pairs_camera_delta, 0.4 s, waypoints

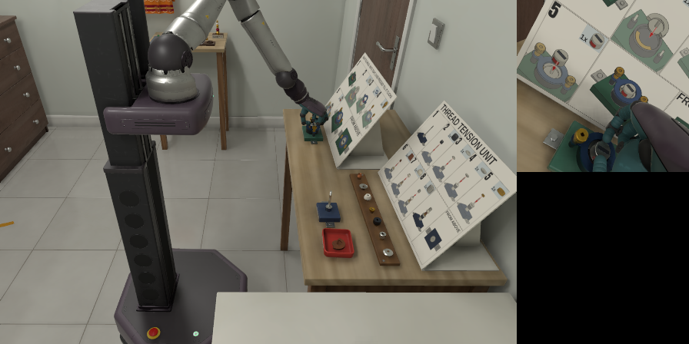R 210 -175 1499, -1 77 63, 100 2 -1, 9, tips 18 29 106, 18 63 107, 7 45 63, -10 43 56, -22 42 51. Base. Camera 1563, 1 -82 -57

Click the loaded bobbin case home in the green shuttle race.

position x=-1 y=+7 z=+4 rotation rx=-0.1 ry=-0.1 rz=+0.2 grip=-9 thumb thumb_x=+0 thumb_y=+9 thumb_z=-5 index index_x=+2 index_y=-10 index_z=-4 middle middle_x=+0 middle_y=-1 middle_z=+0 ring ring_x=+0 ring_y=+0 ring_z=+0 little little_x=+0 little_y=+0 little_z=+0 | base forward=+0 left=+0 turn_left=+0.0
